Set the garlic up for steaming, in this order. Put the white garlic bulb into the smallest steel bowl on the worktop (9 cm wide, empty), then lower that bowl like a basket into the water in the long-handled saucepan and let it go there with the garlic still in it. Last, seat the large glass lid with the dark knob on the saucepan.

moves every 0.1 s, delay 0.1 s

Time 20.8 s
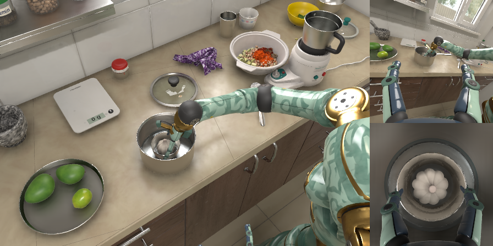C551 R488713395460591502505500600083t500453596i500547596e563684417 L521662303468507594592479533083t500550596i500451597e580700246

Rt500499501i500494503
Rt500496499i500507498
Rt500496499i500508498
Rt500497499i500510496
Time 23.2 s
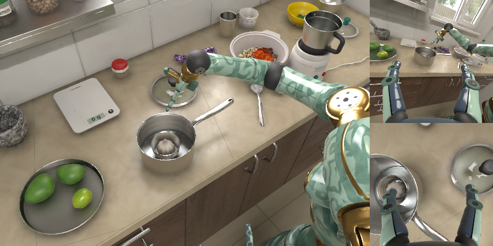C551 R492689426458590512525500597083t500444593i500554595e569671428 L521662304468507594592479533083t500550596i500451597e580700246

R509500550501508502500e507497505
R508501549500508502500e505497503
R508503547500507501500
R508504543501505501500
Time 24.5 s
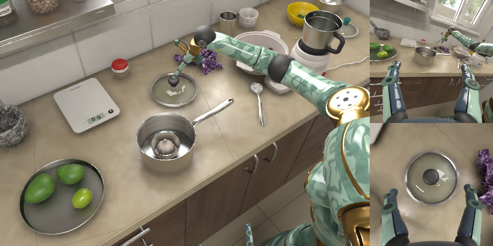C551 R497693461457588519541500591083t500448595i500549596e574668432 L521662304468507594592479533083t500550596i500451597e580700246

R494519502t500513501i500488500
R492525503t500507500i500496500
R493524503i500496500
R495520502t500503500i500496500
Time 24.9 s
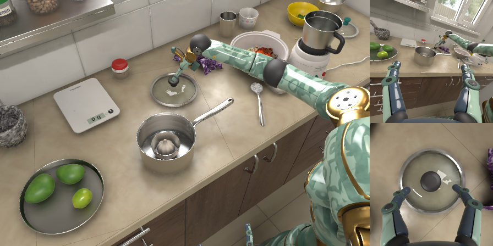C551 R494703463457588519541500591060t500465597i500536597e571670430 L521662304468507594592479533083t500550596i500451597e580700246

R497515501500500499500t500501500i500498500
R498510501t500499501i500490500
R499505500t500499500i500498500
Rt500501500i500497500
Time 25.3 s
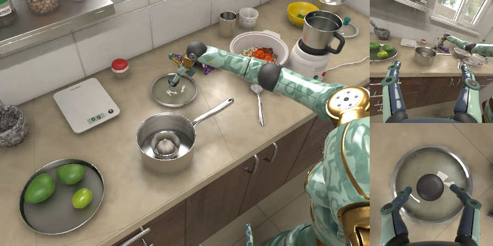C551 R492709464458589519541500591055t500466597i500532597e567671427 L521662304468507594592479533083t500550596i500451597e580700246

Rt500509499i500490499
Rt500502500i500502500
hold
Rt500497500
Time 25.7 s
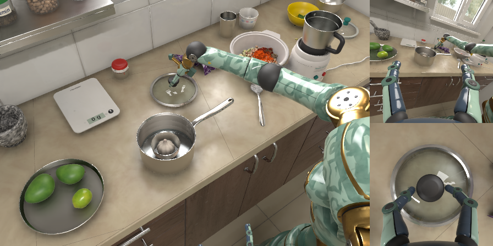C551 R492709464458589519541500591045t500470597i500526597e567671427 L521662304468507594592479533083t500550596i500451597e580700246

hold
R501499498
hold
hold
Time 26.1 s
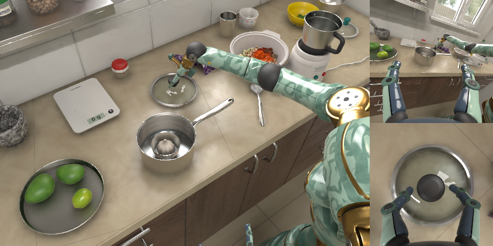C551 R492709463458589519541500591052t500468597i500531597e567672427 L521662304468507594592479533083t500550596i500451597e580700246

hold
Rt500505500i500496500
hold
Ri500496500
Rt500503500i500495500
Rt500503500i500495500
Rt500504500i500495500
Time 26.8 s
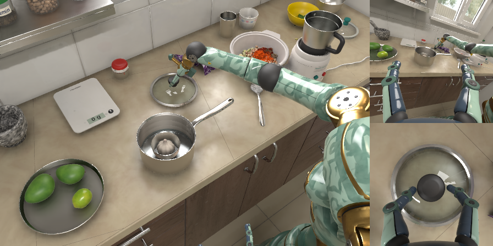C551 R492709463458589519541500591043t500473597i500527597e567672427 L521662304468507594592479533083t500550596i500451597e580700246

Rt500505500i500495500
Rt500501499i500498499
Rt500511497i500484495
Rt500520493i500471488
Rt500526490i500464482
hold
Rt500526490i500465482
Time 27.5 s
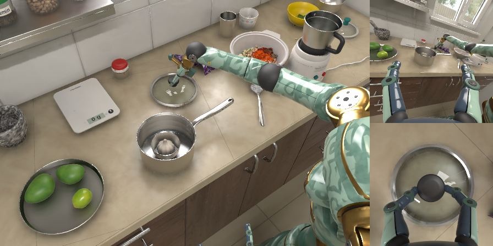C551 R492709463458589519541500591035t500476596i500522596e567672427 L521662304468507594592479533083t500550596i500451597e580700246

Rt500522493i500469486
R501495497t500517496i500476492
R501488493t500511498i500484496
R500477488t500504500i500490498
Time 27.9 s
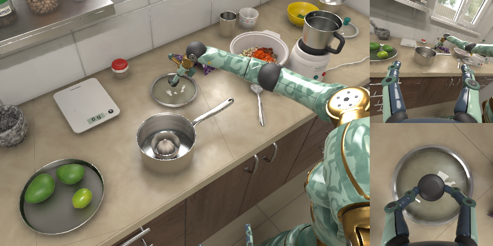C551 R492709463458589519541500591032t500478596i500521596e567671427 L521662304468507594592479533083t500550596i500451597e580700246

R500466482500499501500t500502500i500493499
R500458477500497501500t500504500i500495500
R500457474500496500500t500501501i500502503
R500472482t500501502i500501503
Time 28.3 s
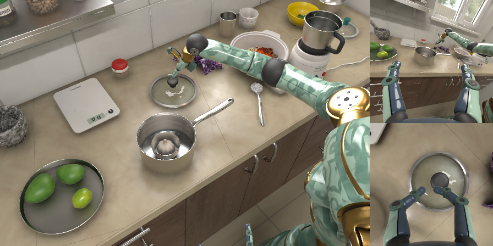C551 R491695456457588518539500592008t500487595i500507594e570668430 L521662304468507594592479533083t500550596i500451597e580700246

R501490493t500501502i500500503
Rt500503501i500497501
Rt500505500i500495500
Rt500506500i500494500
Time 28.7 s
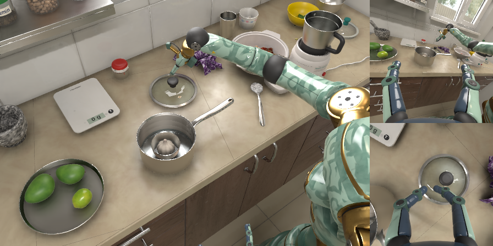C551 R491688451457588518537500593006t500490597i500507597e570667430 L521662304468507594592479533083t500550596i500451597e580700246

R502500500t500495500i500507500
R503503503t500480500i500522500
R504506506t500475500i500527500
R505508508500501500500
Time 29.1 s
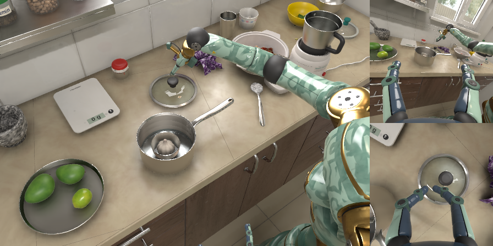C551 R491688452457588517537500593005t500490597i500506597e570667430 L521662304468507594592479533083t500550596i500451597e580700246

R505509508i500512499
R504509508500501500500
R504509507
R504510507500501500500
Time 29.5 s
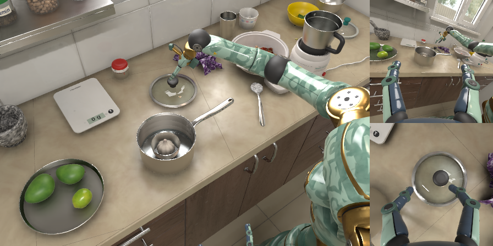C551 R493692455457588518538500593051t500468597i500530597e571668431 L521662304468507594592479533083t500550596i500451597e580700246

R504510507
R502510506500501501500
R501511505
R500511505500501500500
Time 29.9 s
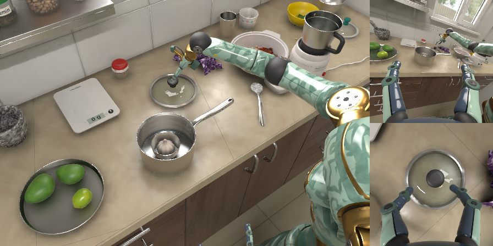C551 R494698459457588518539500592052t500468597i500532597e572669431 L521662304468507594592479533083t500550596i500451597e580700246

R500511504
R499511503
R499512503
R497512502
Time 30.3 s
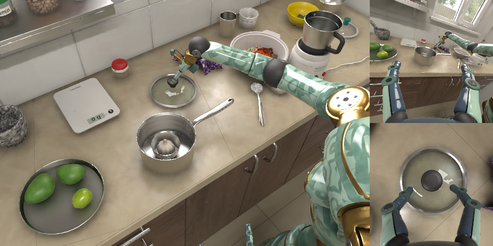C551 R493703461457588519540500592053t500468597i500532597e571670430 L521662304468507594592479533083t500550596i500451597e580700246

R497511501
R497510501
R498509501
R499505501
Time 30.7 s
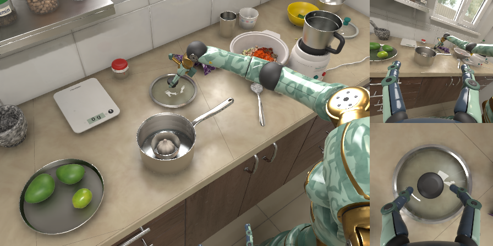C551 R492709462457588519540500592053t500468597i500532597e568671428 L521662304468507594592479533083t500550596i500451597e580700246

hold
R501499499
hold
Rt500505500i500495500
hold
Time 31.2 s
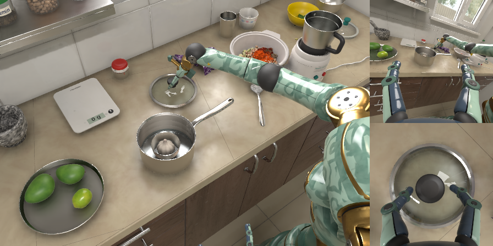C551 R491710463457588519540500592052t500468597i500531597e567671427 L521662304468507594592479533083t500550596i500451597e580700246

Ri500495500
Ri500495500
Rt500502500i500495500
Rt500504500i500495500
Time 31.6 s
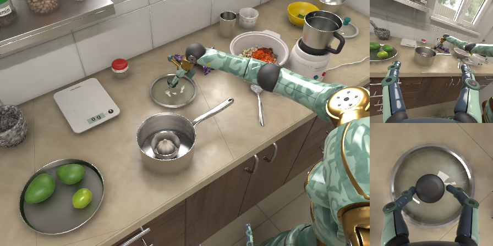C551 R491710463457588519540500592043t500473597i500526597e567671427 L521662304468507594592479533083t500550596i500451597e580700246

Rt500505500i500495500
Rt500500499i500495500
Rt500501500i500499500
Rt500513497i500483495
Rt500525492i500470486
Rt500530487i500463478
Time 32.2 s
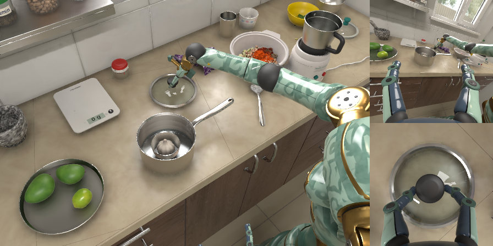C551 R491710463457588519540500592036t500475597i500521597e567671427 L521662304468507594592479533083t500550596i500451597e580700246

Rt500528488
Rt500528488i500462477
hold
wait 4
R501497499
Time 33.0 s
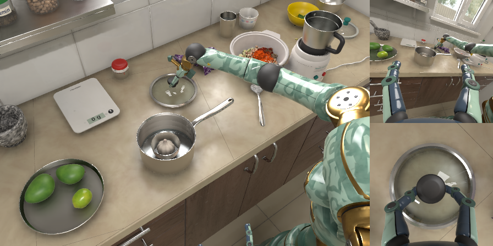C551 R491710463457588519540500592032t500477596i500521596e567672427 L521662304468507594592479533083t500550596i500451597e580700246

hold
hold
R502496498
R502490494
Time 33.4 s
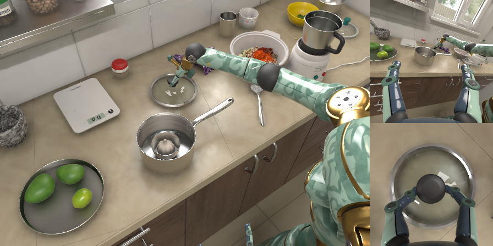C551 R491710463457588519540500592032t500477596i500521596e567671427 L521662304468507594592479533083t500550596i500451597e580700246

R501481490
R501469484
R500459479500498500500
R500456474500497500500
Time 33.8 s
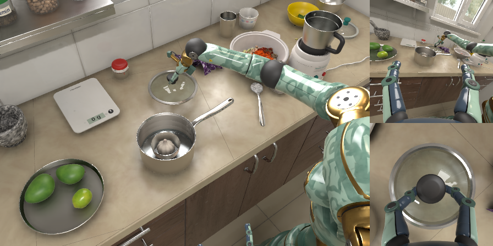C551 R491700458457588518540500592032t500477596i500521596e569670429 L521662304468507594592479533083t500550596i500451597e580700246

R500456470500496500500
R500458467500496500500
R499462463500495500500e492495497
R498468458500495500500
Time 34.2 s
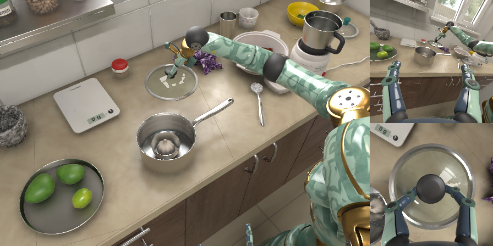C551 R490682445456588516534500594032t500478596i500521596e569665431 L521662304468507594592479533083t500550596i500451597e580700246

R498474454500495500500
R499484450500495500500
R499492448500495500500
R498497448500495500500
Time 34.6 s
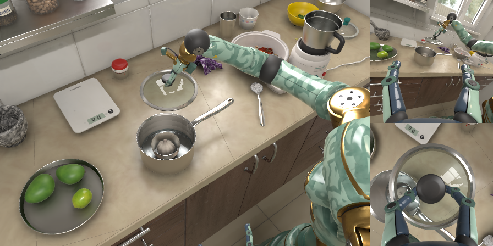C551 R489674427455588513528500596032t500477596i500521596e565665428 L521662304468507594592479533083t500550596i500451597e580700246

R498500448500496500500
R499502450500497500500
R499505455500497500500
R499506467
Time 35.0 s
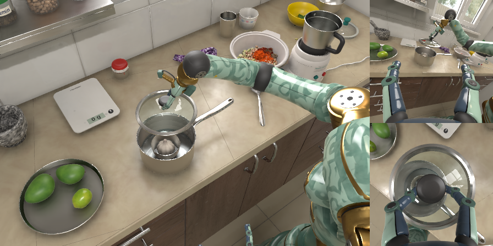C551 R488674402454588511522499598032t500477596i500521596e558667423 L521662304468507594592479533083t500550596i500451597e580700246

R500506479e492509489
R501504490e497507494
hold
hold
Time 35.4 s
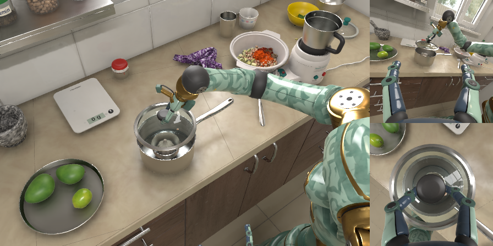C551 R488677394454588510520500598032t500477596i500521596e555670419 L521662303468507594592479533083t500550596i500451597e580700246

hold
hold
hold
R502499500
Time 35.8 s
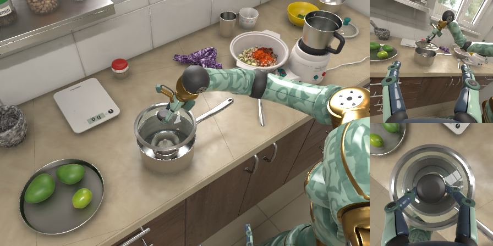C551 R488677394454588510520500598032t500477596i500521596e555670419 L521662303468507594592479533083t500550596i500451597e580700246

R502499501
R501499501
hold
hold
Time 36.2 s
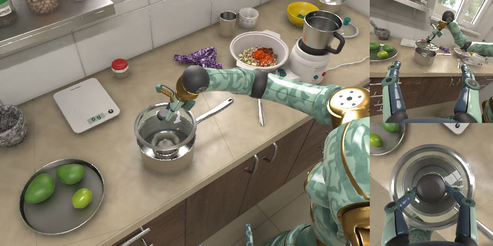C551 R488678394454588510520500598032t500477596i500521596e555670419 L521662303468507594592479533083t500550596i500451597e580700246

R502508499
R502517499
R502519499
R502517500
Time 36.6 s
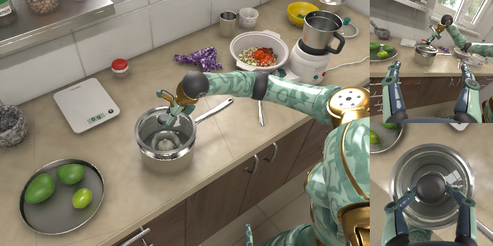C551 R488682394454588510520500598032t500477596i500521596e556672419 L521662303468507594592479533083t500550596i500451597e580700246

R502514500
R501511500
R501506500
hold
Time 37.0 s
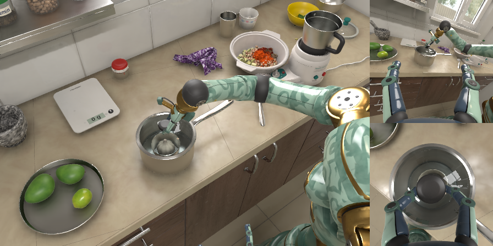C551 R488689394454588510520500598032t500478596i500521596e558675419 L521662303468507594592479533083t500550596i500451597e580700246

hold
Rt500515496i500477492
Rt500499500i500499500
Rt500498500i500502500
R501500500t500496500i500504500
Rt500490500i500511500
Rt500479500i500523500
Rt500479501i500524500
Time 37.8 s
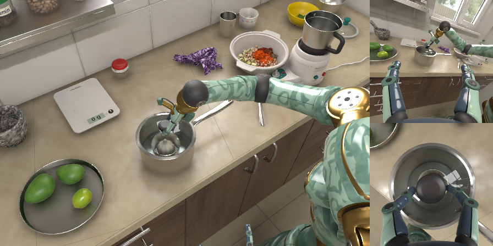C551 R488689394454588510520500598048t500469596i500528597e559675419 L521662303468507594592479533083t500550596i500451597e580700246

hold
Rt500494499
hold
hold
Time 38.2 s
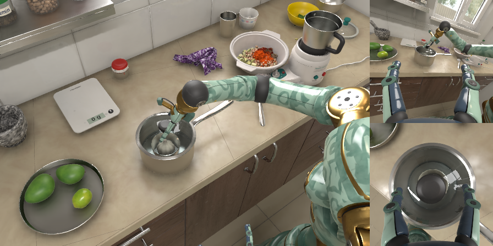C551 R488689394454588510520500598083t500451597i500550597e559675419 L521662303468507594592479533083t500550596i500451597e580700246

Rt500499500
R502499500
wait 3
R501495500
R501487500
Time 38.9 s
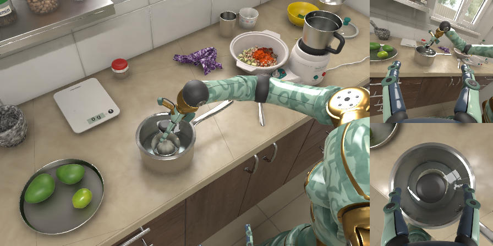C551 R488689394454588510520500598083t500450596i500550597e559675419 L521662303468507594592479533083t500550596i500451597e580700246

R501475500500499502500
R501464500501499504500
R502457500501500506500
R502455499501500508500
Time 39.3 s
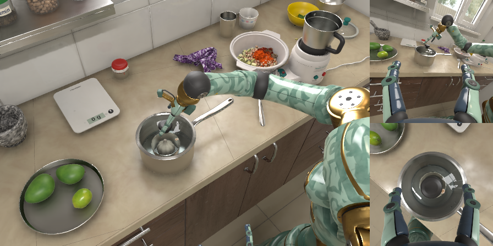C551 R488681394452587510520500598083t500450596i500550597e557671420 L521662303468507594592479533083t500550596i500451597e580700246

R502462500501499508500e496480504
R502473500501499506500
R502484500
R501493500
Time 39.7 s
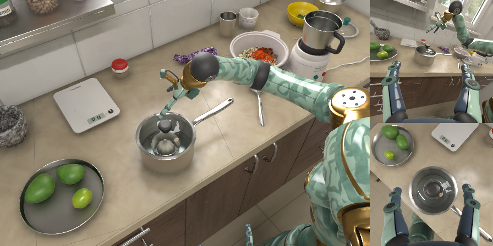C551 R488663394443581511519500598083t500450596i500550597e555663421 L521662303468507594592479533083t500550596i500451597e580700246

hold
hold
hold
hold
